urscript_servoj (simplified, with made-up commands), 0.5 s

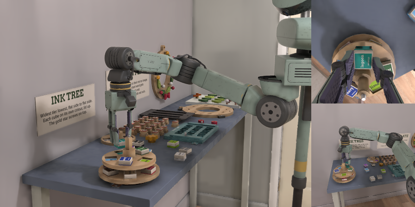R joints 29 108 -80 92 -72 99 -62, 717 178 113, 0 0 -100, -79 -61 0, 33. Torso joints 560. Camera 445 1316 450, 14 -97 -19, -99 -14 0
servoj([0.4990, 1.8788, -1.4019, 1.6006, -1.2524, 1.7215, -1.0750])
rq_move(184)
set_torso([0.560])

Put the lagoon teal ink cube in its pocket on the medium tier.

servoj([0.5048, 1.8573, -1.4216, 1.6268, -1.2723, 1.6973, -1.0640])
rq_move(218)
